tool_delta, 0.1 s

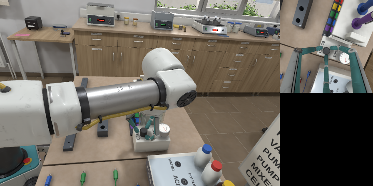R 59 443 415, -3 97 22, 100 3 -1, 31, tips 0 -23 199, 19 11 200, -19 11 200. Base. Camera 526, 6 55 83, 100 -10 0

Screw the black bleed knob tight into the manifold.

R501500500500500497501t500500500i500500500m500500500 B500500500
